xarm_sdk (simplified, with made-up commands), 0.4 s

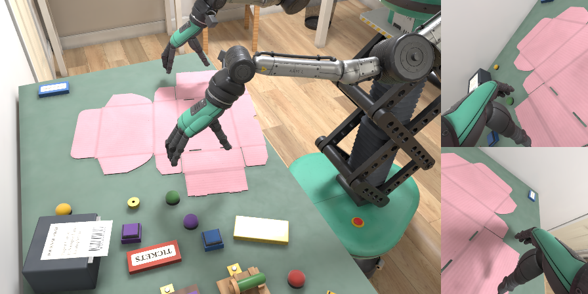R 606 -215 852, -10 2 -99, 97 -23 -11, 96, tips 15 -12 123, 21 106 124, 4 106 125, -13 107 122, -28 104 102. L 700 189 888, -9 13 -99, -96 24 12, 96, tips 15 12 123, 21 -106 124, 4 -106 125, -13 -107 122, -28 -104 102. Base. Camera 886 799 1482, -26 -69 -68, -93 36 0
right.set_servo_cartesian([606.1, -214.7, 852.0, -173.8, 0.0, 76.6])
right.set_gripper_position(850)
right.move_thumb(15.0, -12.1, 123.1)
right.move_index(21.1, 105.7, 124.2)
right.move_middle(4.0, 106.4, 125.3)
right.move_ring(-12.5, 106.7, 121.6)
right.move_little(-28.2, 104.4, 102.2)
left.set_servo_cartesian([699.7, 189.4, 887.5, 173.3, 5.9, -104.4])
left.set_gripper_position(850)
left.move_thumb(15.0, 12.0, 123.1)
left.move_index(21.1, -105.7, 124.2)
left.move_middle(4.0, -106.2, 125.3)
left.move_ring(-12.6, -106.9, 121.5)
left.move_little(-28.1, -104.4, 102.2)
base.move(0.0, 0.0, 0.0)

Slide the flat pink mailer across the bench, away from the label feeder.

right.set_servo_cartesian([606.3, -214.7, 846.5, -173.9, 0.0, 76.6])
right.move_thumb(14.9, -12.0, 123.1)
right.move_index(21.1, 105.6, 124.3)
right.move_middle(3.9, 106.3, 125.3)
right.move_ring(-12.6, 106.7, 121.6)
right.move_little(-28.2, 104.3, 102.2)
left.set_servo_cartesian([703.6, 186.9, 851.0, 173.5, 6.1, -104.5])
